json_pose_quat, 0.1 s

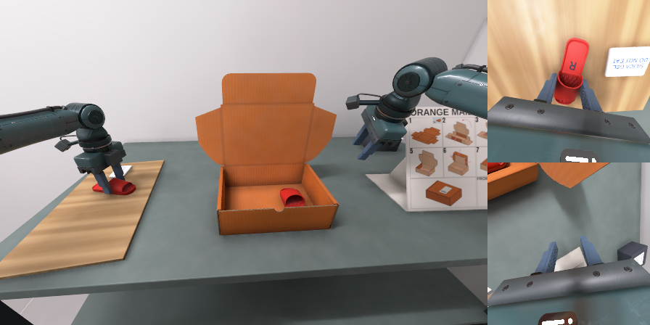R 594 -322 139, 41 2 -91, 91 -9 41, 45. L 555 402 30, 0 1 -100, 99 -12 0, 43. Base. Head 1 30. Camera 120 2 360, 87 2 -50, 2 -100 0
{"right": {"position": [0.594, -0.322, 0.139], "rotation": [0.133, 0.721, 0.661, 0.161], "gripper": 0.045}, "left": {"position": [0.555, 0.402, 0.030], "rotation": [0.003, -0.750, -0.661, -0.001], "gripper": 0.043}, "base": [0.000, 0.000, 0.000], "head": [0.020, 0.519]}

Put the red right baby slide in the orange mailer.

{"left": {"position": [0.549, 0.391, 0.086], "rotation": [0.003, -0.756, -0.655, -0.001], "gripper": 0.037}}
